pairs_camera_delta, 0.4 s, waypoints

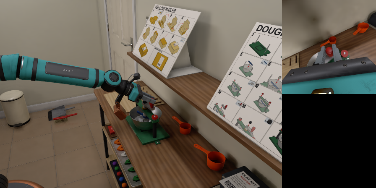R 55 28 1104, 87 39 31, 11 45 -89, 22. Base. Camera 722, -2 -89 -45

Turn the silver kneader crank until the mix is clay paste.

position x=-12 y=+3 z=-3 rotation rx=-0.1 ry=-0.2 rz=+0.0 grip=-5 | base forward=+0 left=+0 turn_left=+0.0
